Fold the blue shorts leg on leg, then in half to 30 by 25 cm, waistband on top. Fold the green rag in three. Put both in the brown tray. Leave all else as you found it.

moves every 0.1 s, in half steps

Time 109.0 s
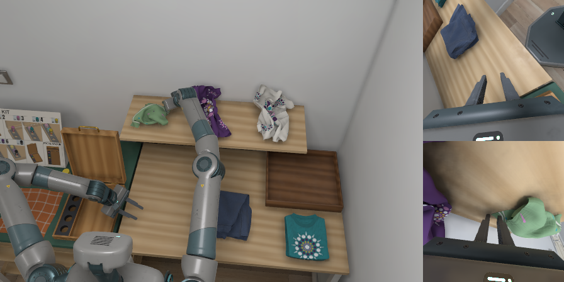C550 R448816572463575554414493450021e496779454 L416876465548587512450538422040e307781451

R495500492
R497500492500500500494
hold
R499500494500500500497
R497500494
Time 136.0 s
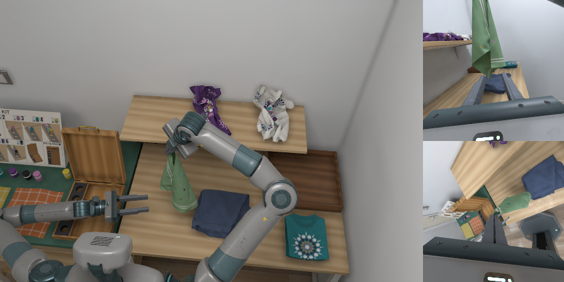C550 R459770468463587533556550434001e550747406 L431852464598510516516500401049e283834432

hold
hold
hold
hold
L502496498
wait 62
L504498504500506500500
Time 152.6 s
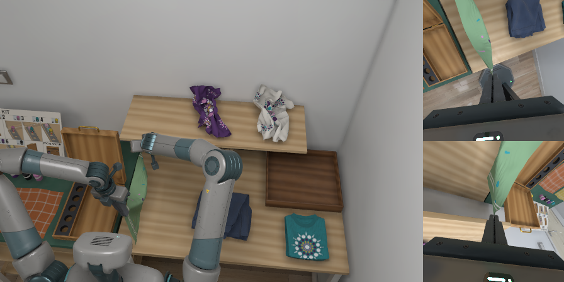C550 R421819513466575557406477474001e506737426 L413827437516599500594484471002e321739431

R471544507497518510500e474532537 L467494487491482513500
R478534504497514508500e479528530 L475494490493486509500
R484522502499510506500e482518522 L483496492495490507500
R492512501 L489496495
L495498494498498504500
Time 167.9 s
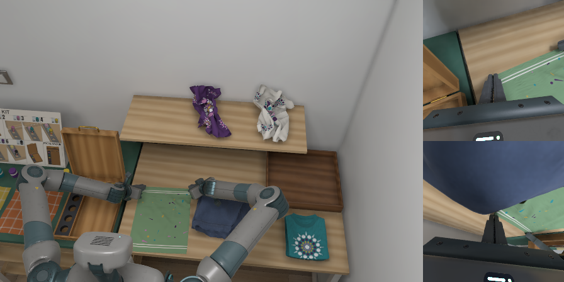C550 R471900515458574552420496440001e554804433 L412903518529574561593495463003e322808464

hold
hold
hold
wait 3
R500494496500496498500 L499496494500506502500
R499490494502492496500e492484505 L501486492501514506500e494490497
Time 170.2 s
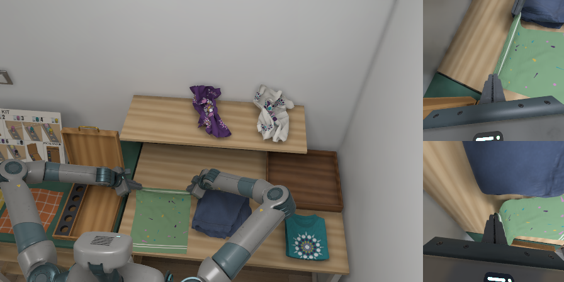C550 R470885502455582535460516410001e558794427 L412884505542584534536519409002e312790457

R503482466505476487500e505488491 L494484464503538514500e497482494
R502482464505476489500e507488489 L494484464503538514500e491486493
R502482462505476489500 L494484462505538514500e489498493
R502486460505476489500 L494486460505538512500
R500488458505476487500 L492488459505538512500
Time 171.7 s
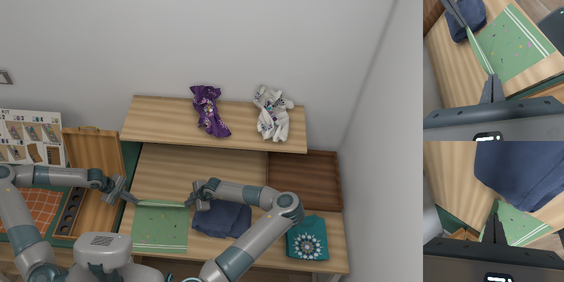C550 R468882480453585524516535408001e565792419 L411882483550586510455536418002e303790451

R502512464511474493500 L493514467510538501500
R502514464511474493500 L492516465510538499500
R502518464510474495500 L492518465510538499500
R500520464510474495500 L494522462510538499500
R502524464510474495500 L494526464510538501500
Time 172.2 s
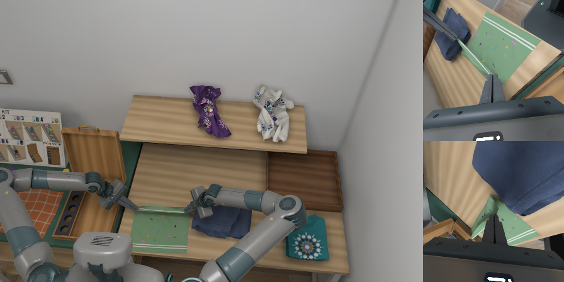C550 R468886472451584521534541416001e567794417 L410886476553585502435542436002e300795450

R500528464512474495500 L494528464510538501500e500524504
R500532464510474495500 L494532464508540501500e501526506
R501536466510474495500e506530497 L494534464508538499500e501528506
R501540468510476495500e508542497 L495540466508534499500
R501544470508480495500e508546497 L495546470508528499500
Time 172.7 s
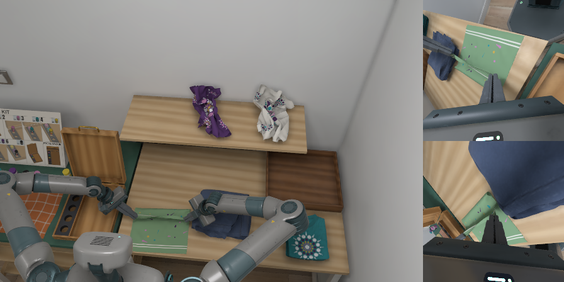C550 R468893466450584518550546427001e569799415 L410893469553585493421546459002e300800451

R499542474506486495500e504536502 L495544474506524501500
R500540480504490498500e500528504 L496540480504518502500
R500532484504492498500 L497530486504512500500
R501522490 L499522490502508500500
R499510494502496498500 L499512494
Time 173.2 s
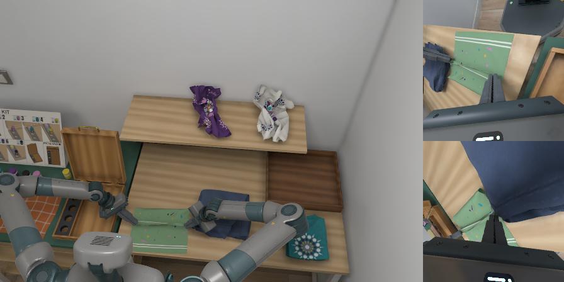C550 R468900462450585517556547432001e570805415 L409900466552585490417547469002e301805452

hold
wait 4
R500500498
hold
hold
R501498492 L499498492
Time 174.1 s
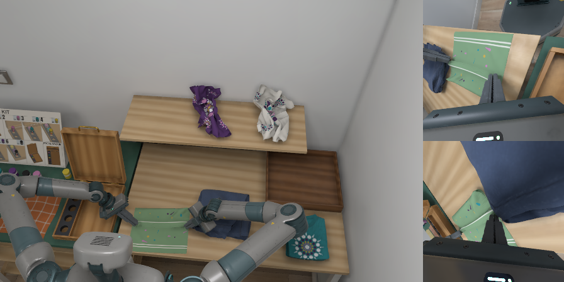C550 R468901462450585517557547432001e569806416 L409901466552585489417547469002e301806452

R501500488 L499500488
R500500482 L498500482
R498500482 L498502482
R498500484 L498500482
R499500486 L499500486
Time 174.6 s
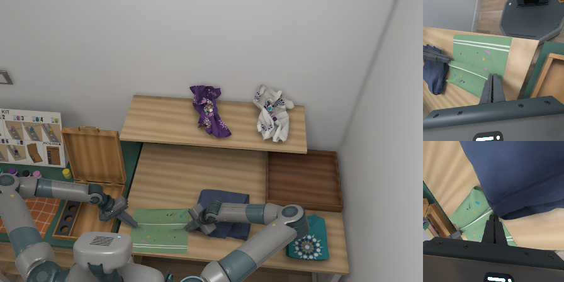C550 R468901459450585517557547432001e570806414 L409901463552585490417547470002e300806452

hold
hold
hold
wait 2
R498498498500500500517 L500500498502500500516
hold
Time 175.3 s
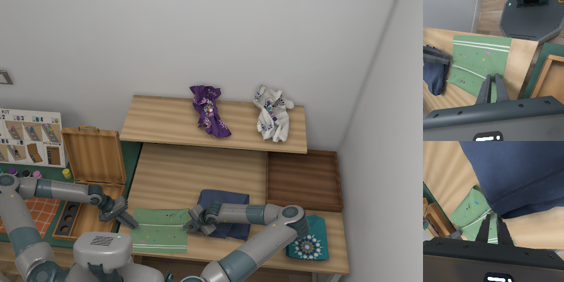C550 R468901459450585517557547432018e571807414 L409901462552585490417547470018e300806451

hold
L500498498
R500500496500500500504 L498498498500500500504
R505498491 L492496497
R511494485 L483494496
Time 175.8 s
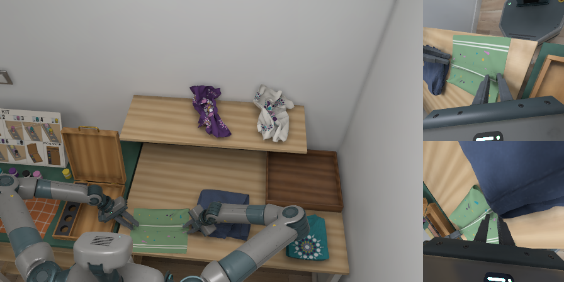C550 R468901458450585517557547432022e571807414 L408901462552585490417547470022e300806451

R516490476 L475490494
R517486470 L469488493
R519478466 L465480495
R519470468 L467474495
R514474476 L476478498
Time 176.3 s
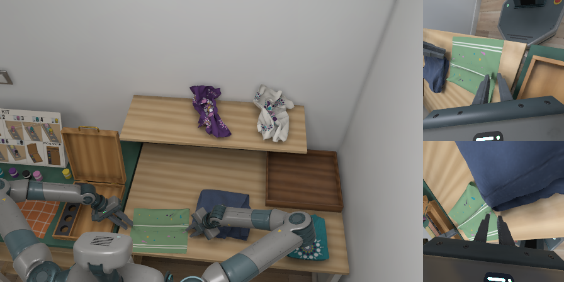C550 R472897452450585517557547432022e575806407 L402898462552585490417547470022e293805446

Re503488492 L488486497
hold
hold
hold
hold
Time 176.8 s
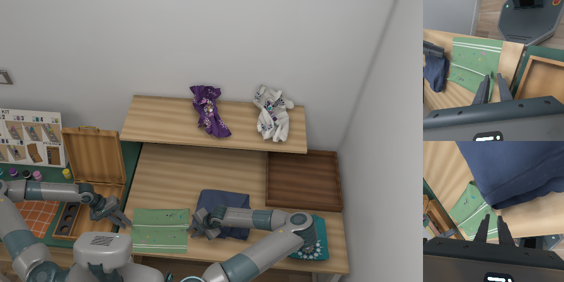C550 R473896452450585517557547432022e576804406 L401897462552585490417547470022e292804445

R499492492498496496503 L501492488499502506503
R496486484495492490509e490490517 L502484478497502512510e522470516
R493482473490486483500 L502478464496500521500e539452526
R492480463485482475505 L503478451495500529504
R490484457483478472500 L506484441493500533500
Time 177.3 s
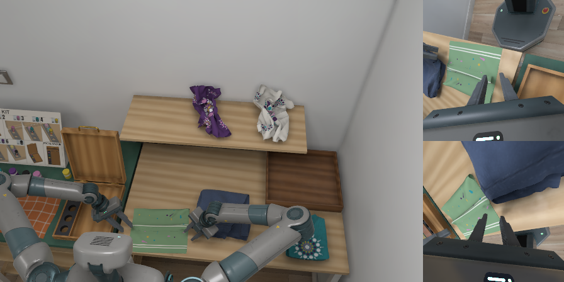C550 R472894447458591508566536435036e573801410 L402894455541590488412536469036e297798448

R487492453481476470500 L507492435493500535500
R483504449481476470500 L509502431493500535500
R481510448481476470503 L511510431493500535504
R479516450483478474500 L511516433495500531500e602474550
R479518456486482477500 L512518438495500527500
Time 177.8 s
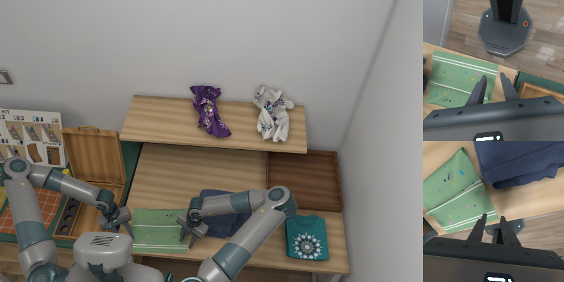C550 R468895437478597490582512444039e559793426 L404895442518597483406512468040e316789459

R482516464488486483500 L509516453496500521500
R487512473493490489500e454494539 L507512465497500514500
R492506485 L502508480
R495502492498498496500
hold
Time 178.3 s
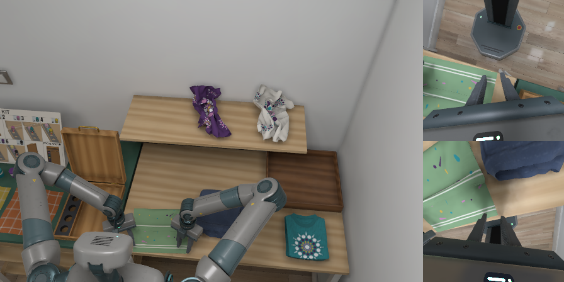C550 R466897433486598484586504448039e550792434 L405897436510598482405504468040e327788463

hold
R500500498
hold
R500502498 L502502498
R500508498 L502508500
R500516500 L502516500
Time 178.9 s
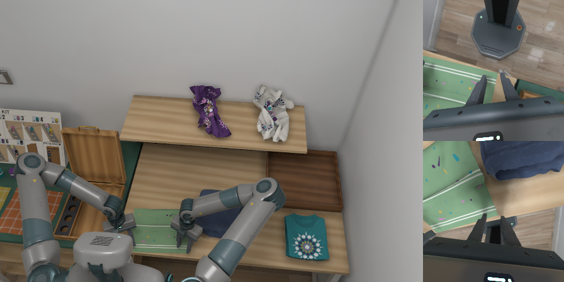C550 R466898433486598484586503448039e550792434 L405898436510598482405504468040e327789463

R502524500 L500524502
R502528500 L500528500
R500528500 L500528500
R500524498 L500524498
R500518498 L500518498e500522504
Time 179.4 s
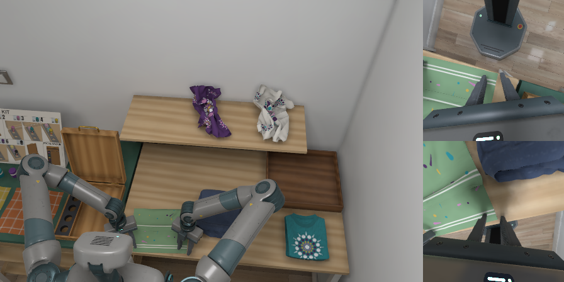C550 R466904433486598484586503448039e549797435 L405904437510598482405504468040e328793465

R500510498 L500510500500500500500e496520502
L500504498e494518501
hold
hold
hold
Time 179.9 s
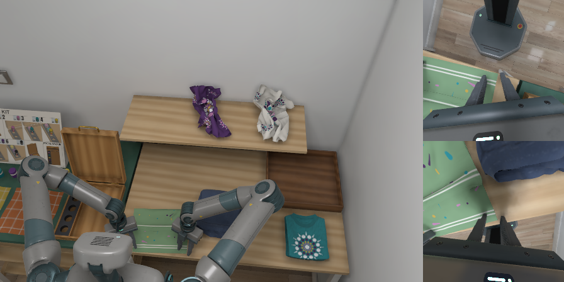C550 R467905433487598484586503448039e549797436 L405905437510598482405503468039e327796465

R498504500500500502495 L502502500500500498495
R496504500500500502489 L504502500500500498488
R494504503 L506502501
R496504500500500500490 L504502500500500500491
R494504501500500500490 L506502501500500500490
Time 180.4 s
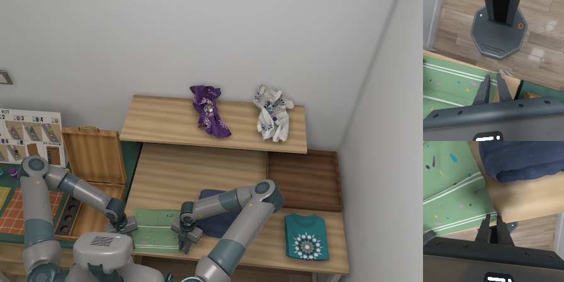C550 R466905434486598484586504449019e549798436 L406905437510598482405504468019e327796465

R496504500500500498495 L504502500500500500494
R494504501 L504502500
R496504500500500500492 L504502500500500500495
R496504500 L504502500
R498504500500500500497 L504502500500500502497
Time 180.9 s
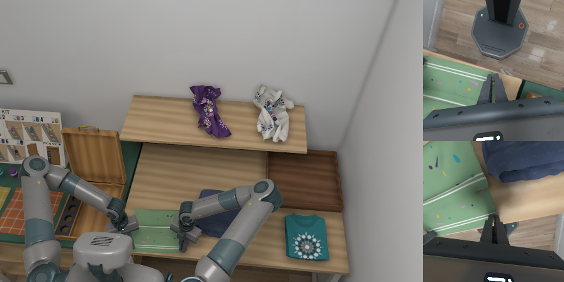C550 R465904434486598484586504449002e548798436 L407905437511598482405504468004e328796465

R496504500 L504502500
R496504500 L504502500
R496504500
R496504500 L502502500
hold
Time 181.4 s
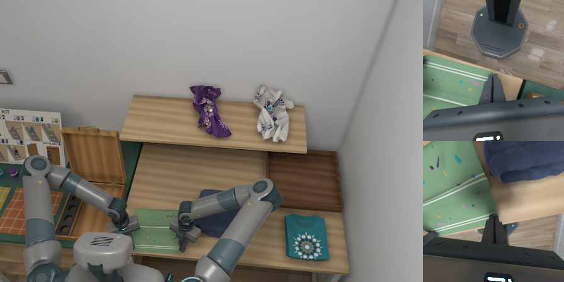C550 R464904435486598484586504449002e547798437 L408905438510598482405504468003e330796466

hold
L502502498
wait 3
R498496500500508500500 L500494500500492500500
R498488502500516500500 L500486502498484500500
R501476506498526500500e511484489 L500474504498474498500
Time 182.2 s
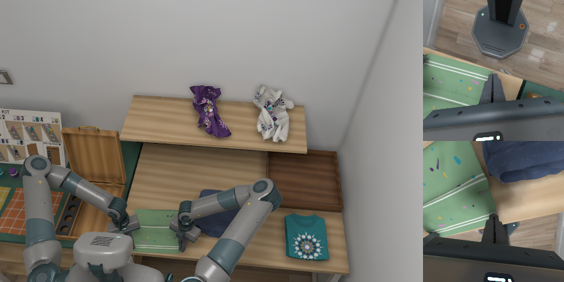C550 R464904435486598484584504445002e547798437 L408904438510598482407503464002e329796466

R501466506498532500500e515476484 L501464506498468498500
R501462508498538500500 L501462506498462498500
R501462510498540500500 L499462510498460500500
R499464514498540500500 L501464514498460500500
R500466516498540500500 L502466516498460500500e483478488
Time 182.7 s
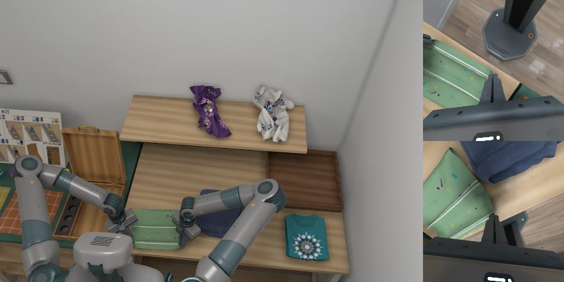C550 R464897437482598487567503425002e551793433 L408896440516597484419503441002e323792463

R500470516498542500500 L500470516498460500500
R500470518498542502500 L500472518498458500500
R502472520500540502500 L500472520498458500500
R502472524500540500500e509484487 L500474522498460500500
R503476526498540500500e505482489 L500474524498460500500
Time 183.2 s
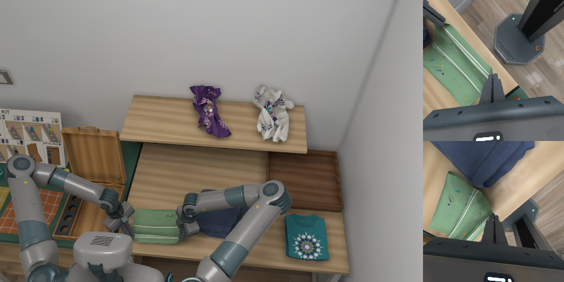C550 R464891442478597493541503409002e554790429 L408891445520597488441502420002e319788460

R501476528498542500500 L500476524498460500500
R501478528496540500500 L499478526498460500500
R501480528496540500500 L499480526496460500500
R503482530496540500500 L499482530496460498500e489490491
R503482532496540502500 L501482532494460499500
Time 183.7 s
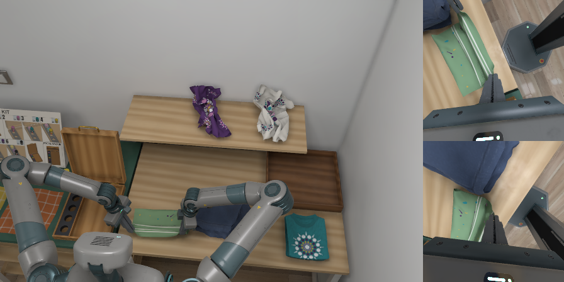C550 R465887448476597497513500401002e555787428 L409886450523597492467500406002e316785458

R501482534494540503500 L501482534494460499500
R501484534494540503500 L501484534494460499500
R502488536494540503500 L501488534496460498500
R502490536494540503500 L501492534494460499500
R501494534492540505500e500500500 L501494532492460499500
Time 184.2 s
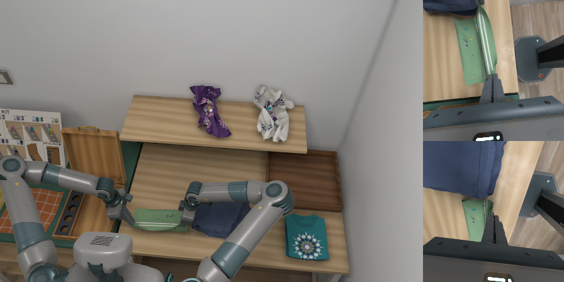C550 R465884456473596500483495402002e556786427 L409883458526596495496496400002e314784456

R501498532491540507500 L501498530488462497500
R501502530489538507500 L501502528485462495500
R501504530487536509500 L501504530485462493500
R501506530487536509500 L501506530485462493500e486516497
R501508530487538509500 L501506530485464493500e492514499
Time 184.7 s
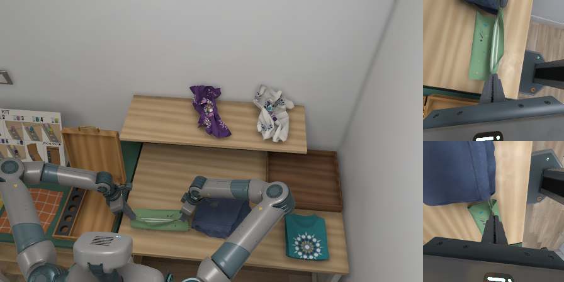C550 R465884463468595500457485411002e557788427 L409884465531595493523485404002e311787456

R501508528487538509500 L501508528485464493500
R501510528487538509500 L501510528485464493500
R501512530487536509500 L501512528485462493500
R501514532487536509500 L501514528485462493500
R503518530485536510500e499518506 L501516530485462493500
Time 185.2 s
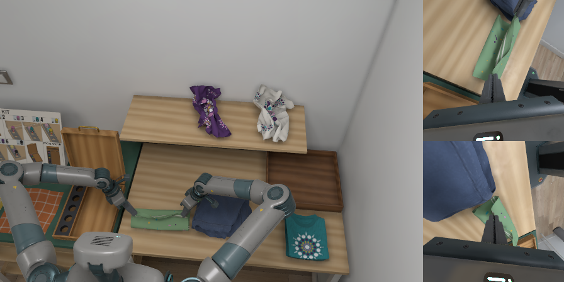C550 R466887470461592500436473428002e558792427 L410886471537592492547473416002e309791455

R503520530487538509500e495520509 L501520530485462493500
R501524530487538509500 L499524530485464493500
R501528528487538509500 L501528528485464493500
R501534528487536509500 L501534526485464493500e503528506
R503538526489532507500 L502538524485466495500
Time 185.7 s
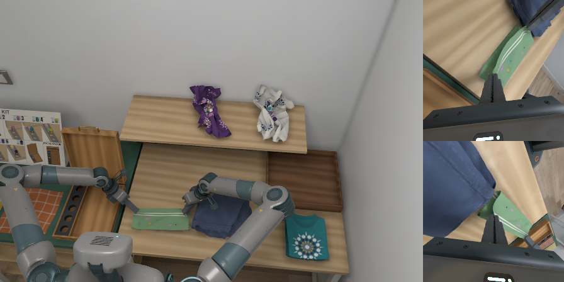C550 R466892476455589502422462451002e558797428 L410892478544589492566462435002e308796455

R502540520491528507500 L500540520489472495500
R502536516492522505500 L502538516492480497500
R499528510494514503500 L499530510496486496500
R499520506496510502500 L501522506496490498500
hold
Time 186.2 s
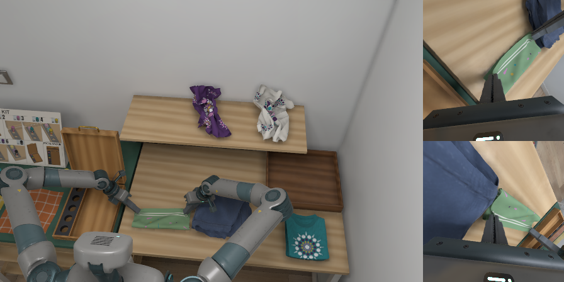C550 R466900480453588503417456465002e557802429 L410900482547588493574456448002e308801456

hold
R500500498
hold
hold
R499488494506498497500 L499488494506502501500
R501474488512494495500 L501474488512504501500
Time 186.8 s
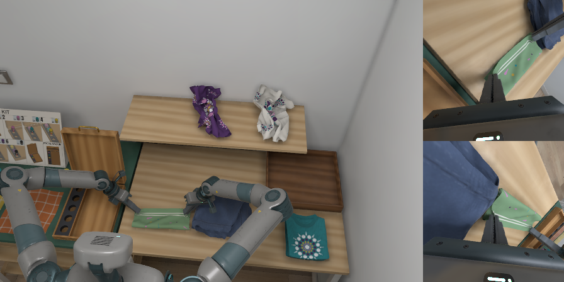C550 R466900480453588504417457466002e557802429 L410900482547588494574457448002e308801457

R502454480519492492500 L500454482520508502500
R502440476523488492500 L500440478524512504500
R499430474527486491500e519454472 L502430478529514505500e484462484
R499428474527486489500e521462470 L502428478529514505500
R500426476521486488500e515460474 L500426480523514508500
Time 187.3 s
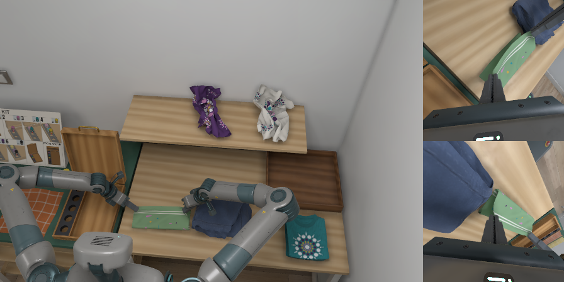C550 R466887475458589516418470452002e560793424 L410887477545589507570470435002e305793453

R500424478513486489500e504454481 L500426482515516509500
R500424480505486489500 L500424482507516511500
R498426478501484488500 L498426482503516512500
R496426480501484488500 L498424482503514512500
R496424480501484488500 L498424482503514512500
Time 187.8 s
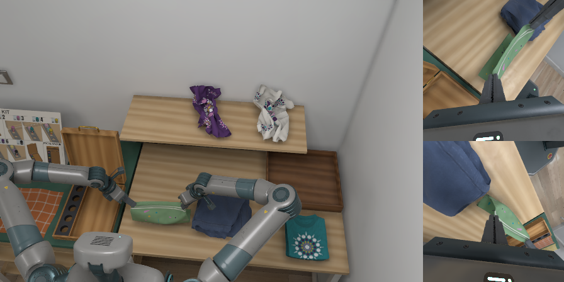C550 R466872471464592516421479442002e560782421 L410871474538592508565479427002e306782451

R496424480501486488500 L498422484503514510500e513448489
R496422480501486488500 L498424482503516510500
R498424478501486488500 L498424482503516510500
R498424476501486490500e485450487 L498426480503514512500
R497426474499488490500e487454487 L498426478503512510500
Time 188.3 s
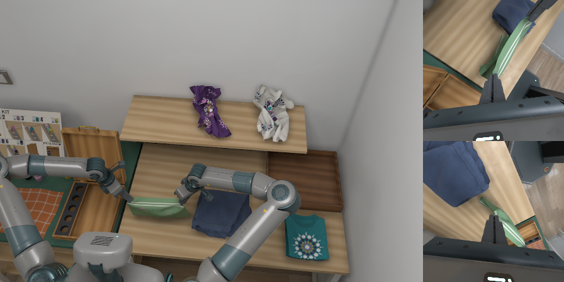C550 R466856467470594513426486434002e558772418 L410855471532594506558486420002e308771447

R495426474499488492500e488456485 L498424476501510508500
R495426472499490492500 L498426476501508508500
R495426470499492494500 L497426474501508506500
R497426468499492494500 L497428472501508506500
R497426468499492494500 L497428470501508506500e506462479
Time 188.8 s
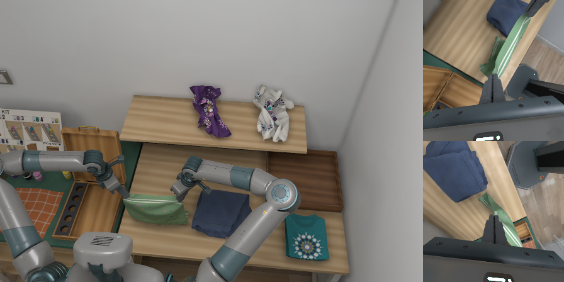C550 R465840461474596511430489429002e556763414 L409840466528596505553489416002e309763443

R496428464497492494500 L497428468501508506500e508460479
R496430462497492494500 L497430466501510508500e510460479
R496432458499492494500 L496432462501508508500e508462479
R495436454499492494500 L496434458501508506500e506466479
R495440450 L495438452e500470476
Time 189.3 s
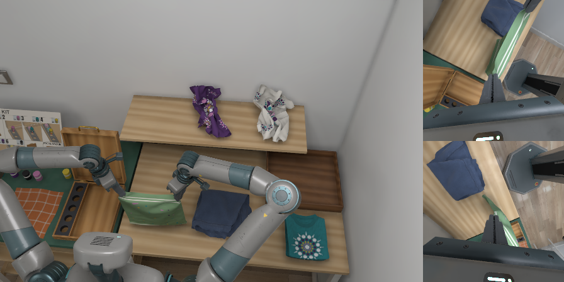C550 R464826453478597509434492425002e555755409 L408825458523597504548492413002e310754438

R494442444 L493444448e495472472
R494448440 L492448442
R494450438 L492452441
R494460440 L494458442
R495466446e499478472 L495466448
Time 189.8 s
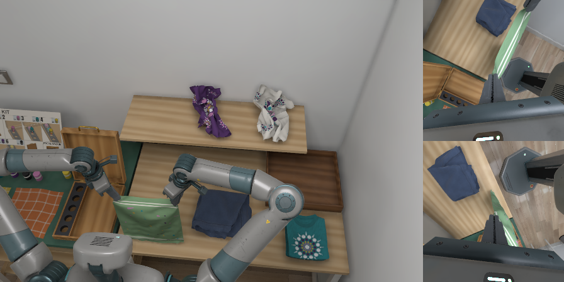C550 R463816441478597509435492425002e556750402 L407815447523597505548493413002e308748431

R496476458 L496476458
R497484468 L497484468
R498490482
L499494490498500500500
hold
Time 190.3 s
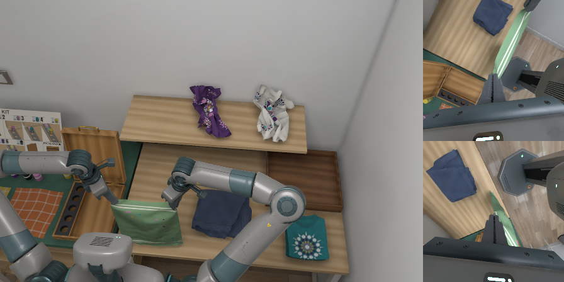C550 R462813437478597509435492425002e556747398 L407813442523597504548492413002e307746429

hold
hold
hold
hold
hold
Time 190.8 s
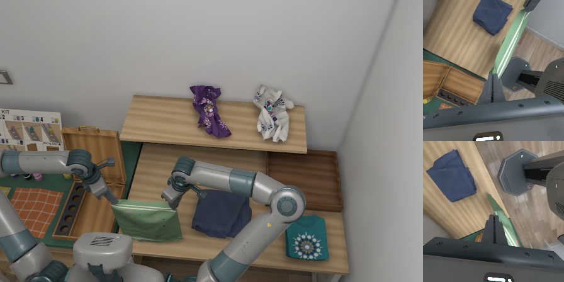C550 R462813436478597508435492425002e556747398 L406813442523597504548492413002e307746429

hold
hold
hold
hold
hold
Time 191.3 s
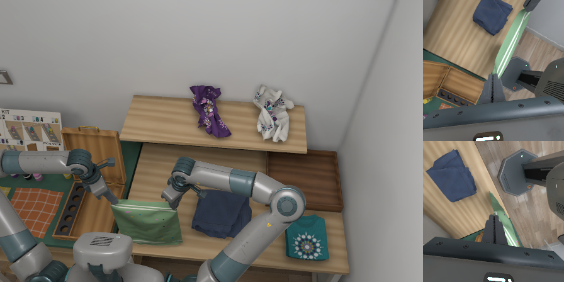C550 R462813437478597508435492425002e556747398 L407813442523597504548492413002e307746429

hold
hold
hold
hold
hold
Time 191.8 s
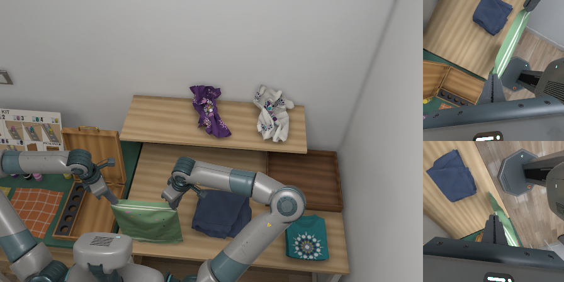C550 R462813437478597508435492425002e556747398 L407813442523597504548492413002e307746429

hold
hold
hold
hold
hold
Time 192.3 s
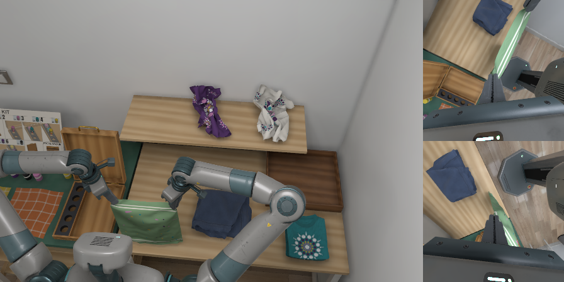C550 R462813437478597508435492425002e556747398 L407813442523597504548492413002e307746429

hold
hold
R498498496
R497498488498500498500 L499498490498500500500
R496498478494498499500 L498498480494500503500
R497500466490498499500 L497500466490502503500
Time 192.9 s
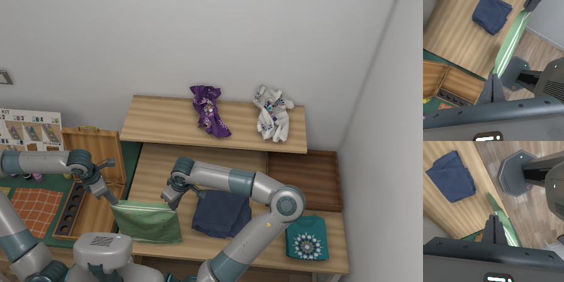C550 R462813435478597507435491425002e555747399 L406813441523597502548491413002e307746429

R496500456486498501500 L495500454486502503500e502498500
R495500448480500502500 L495502448482502504500e502500502
R494502444478500500500 L492502444478500504500e502502504
R494504444476498500500 L492504444476502504500e503508512
R495508446474498501500 L493506446474502503500e504512516
